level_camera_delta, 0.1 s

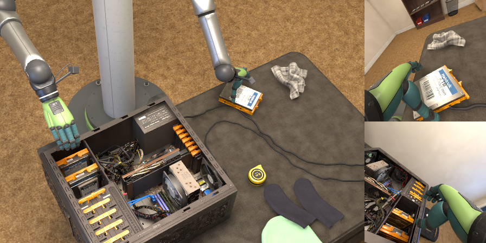R -269 1416 919, 12 97 -20, 51 -24 -83, 60, tips 15 9 124, 21 84 126, 4 84 125, -12 85 122, -28 87 109. L 333 1719 1370, 15 98 -8, -45 0 -89, 96, tips 15 24 115, 21 -119 116, 4 -119 118, -13 -119 114, -29 -116 93. Camera 2211, 4 82 57, 100 -5 0

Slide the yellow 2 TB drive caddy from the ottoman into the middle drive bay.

R500500500500500500501t500500500i500500500m500500500r500500500l500501500 L501520500t500500500i500500500m500500500r500500500l500500500
